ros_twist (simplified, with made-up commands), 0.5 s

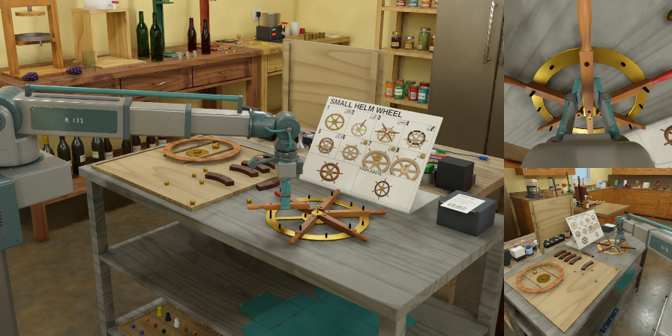R 608 -477 52, 0 0 -100, 66 75 0, 17. Camera -557 -1486 703, 67 66 -33, 70 -72 0

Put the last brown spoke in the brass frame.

twist: {linear: {x: 0.000, y: 0.000, z: -0.038}, angular: {x: 0.00, y: 0.00, z: 0.00}}
gripper: {position: 0.008}
